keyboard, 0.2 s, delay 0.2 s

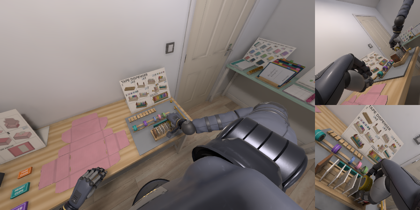R 88 644 397, -4 97 24, -46 -24 85, 25, tips 15 18 124, 15 72 125, 6 45 62, -11 42 56, -22 42 51. L -272 627 87, 35 62 70, -28 79 -55, 5, tips 15 -37 125, 21 -57 125, 4 -57 126, -13 -58 122, -28 -59 109. Base. Head -34 49. Camera 759, 0 75 66, 100 0 0

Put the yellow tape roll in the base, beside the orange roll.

R> f16 j1 x15 L> x1
